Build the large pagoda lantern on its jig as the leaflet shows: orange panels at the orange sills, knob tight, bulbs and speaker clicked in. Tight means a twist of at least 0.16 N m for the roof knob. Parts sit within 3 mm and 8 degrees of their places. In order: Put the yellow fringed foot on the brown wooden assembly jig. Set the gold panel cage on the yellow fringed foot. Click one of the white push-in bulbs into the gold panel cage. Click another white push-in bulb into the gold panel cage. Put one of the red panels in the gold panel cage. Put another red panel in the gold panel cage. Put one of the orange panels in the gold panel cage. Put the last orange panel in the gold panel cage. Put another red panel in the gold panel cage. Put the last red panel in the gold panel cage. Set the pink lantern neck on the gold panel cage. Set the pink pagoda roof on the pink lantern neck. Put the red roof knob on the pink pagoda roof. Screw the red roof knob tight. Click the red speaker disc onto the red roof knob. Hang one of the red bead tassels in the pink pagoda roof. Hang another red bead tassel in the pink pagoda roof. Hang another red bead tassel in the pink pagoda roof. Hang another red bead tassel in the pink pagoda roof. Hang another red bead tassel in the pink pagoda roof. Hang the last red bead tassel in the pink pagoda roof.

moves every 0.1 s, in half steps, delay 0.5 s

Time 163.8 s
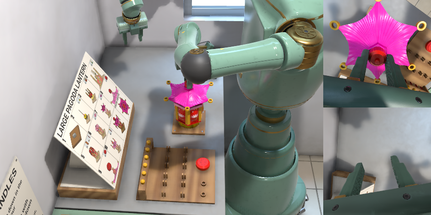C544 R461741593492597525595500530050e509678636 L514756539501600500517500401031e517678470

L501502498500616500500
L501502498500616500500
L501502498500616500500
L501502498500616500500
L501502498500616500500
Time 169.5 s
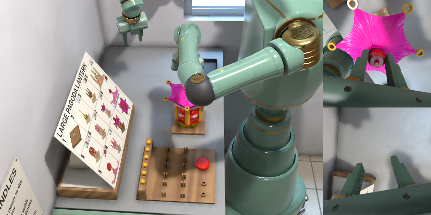C544 R461741593492597525595500530050e509678636 L514756539501600500437501577031e520698467

hold
L503500500500502500516
hold
hold
L500500500
L500488500
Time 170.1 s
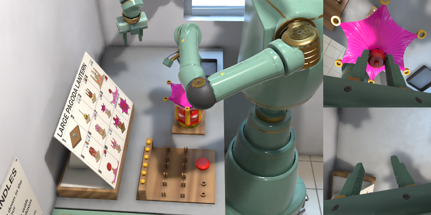C544 R461741593492597525595500530050e509677636 L514756539500600500468500595030e521700467

L500466500
L503446500
L503438500
L508452486500500500503
L517478468500498500500e510490470
L527510448498496499504
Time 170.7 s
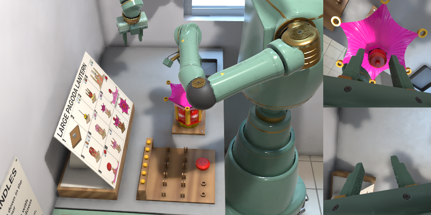C544 R461741593492597525595500530050e509678636 L514755539500600500469500595046e521700467

L535540434498496499500
L538560426500496500504
L540566425500496500500
L538566423500494500504
L537566422500494500500
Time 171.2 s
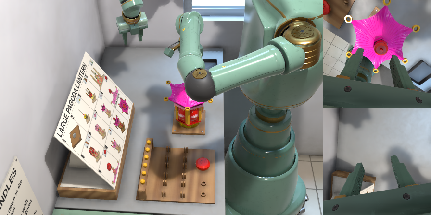C544 R461741593492597525595500530050e509677636 L516744536500600500468500595049e520691463

L529566419499496502504
L519566419497496500500
L506564416498494499505
L491564416500494500500
L483564417500494503503
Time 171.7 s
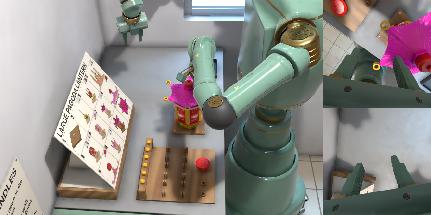C544 R461741593492597525595500530050e509678636 L525758518500600500465500593061e533701445

L478566420
L480566437499496502500
L486566462
L494550485
L498524496
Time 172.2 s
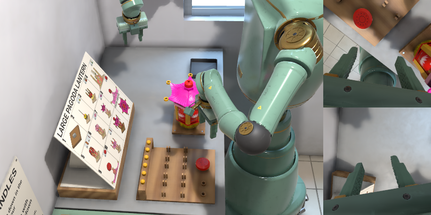C544 R461741593492597525595500530050e509678636 L529775497501600500460500592070e553708429

L500504500500500500504
hold
L500498503500500500497
hold
hold
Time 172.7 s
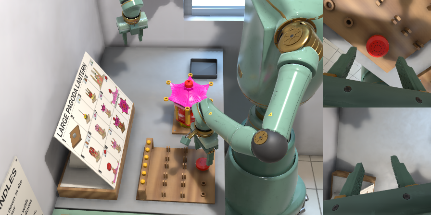C544 R461741593492597525595500530050e509678636 L525792483500600500458500591073e562711426

hold
L500524500
L500548500
L501556498
L500546500
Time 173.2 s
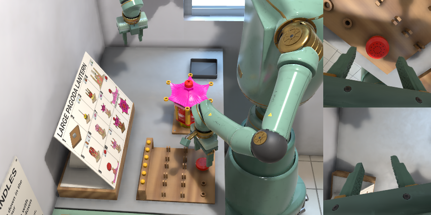C544 R461741593492597525595500530050e509678636 L525792483500600500458501591074e561711426

L500528500
hold
hold
hold
L503498500502500501460
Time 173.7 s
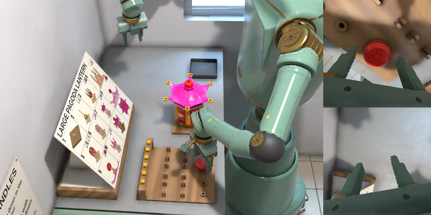C544 R461741593492597525595500530050e509678636 L525801483501600500458501591074e561715428

L503498500502500501460
L500500500500500500460
L500500500500500500490
L500500500500500500490
L500500500500500500490
hold
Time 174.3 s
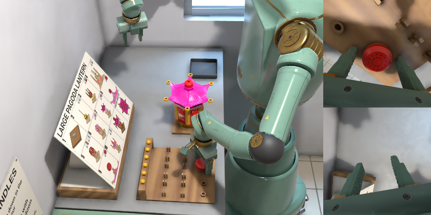C544 R461741593492597525595500530050e509678636 L525804483500600500458500591059e561716429

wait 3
L502478501
L502456501
L501444506
L503444512
L505444524
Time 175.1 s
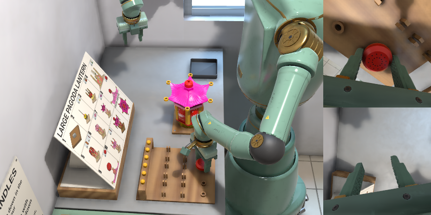C544 R461741593492597525595500530050e509678636 L525804483500600500458500591050e561716429

L507442538
L508438556
L510432573500502500500
L511428581
L511428584498502499500
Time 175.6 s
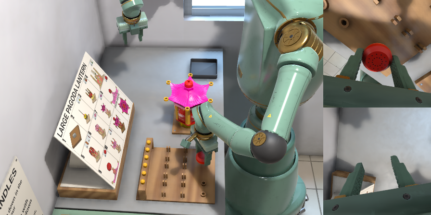C544 R461741593492597525595500530050e509678636 L525794485500600500458500591050e561712427

L510428583
L508428582501502498500
L501426581
L492426580500502500500
L479426577
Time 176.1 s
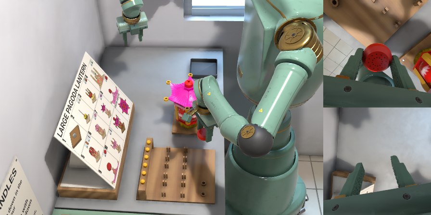C544 R461741593492597525595500530050e509678636 L527777499499600500458499591050e551710432

L466426575
L456428572501502498500
L452438566
L461476551
L476514532
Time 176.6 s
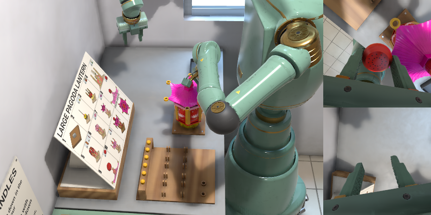C544 R461741593492597525595500530050e509677636 L528760518499600500460500591050e531702448

L489524514
hold
hold
hold
L498506499
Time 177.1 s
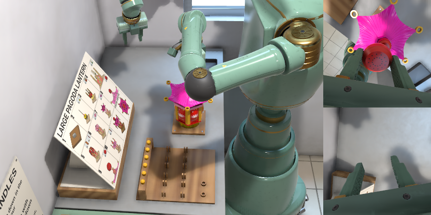C544 R461741593492597525595500530050e509677636 L517743536500600499461501592050e519690465

L497514500
L497518500502498501500e504524501
L500516500
L501516498
L501516498
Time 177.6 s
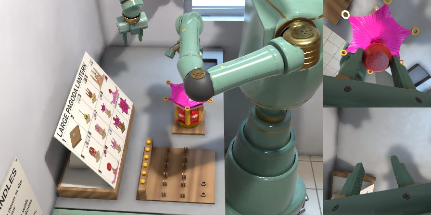C544 R461741593492597525595500530050e509678636 L515746539500600500461500592050e519692467

L500510500
hold
L501500498
L501494498
hold
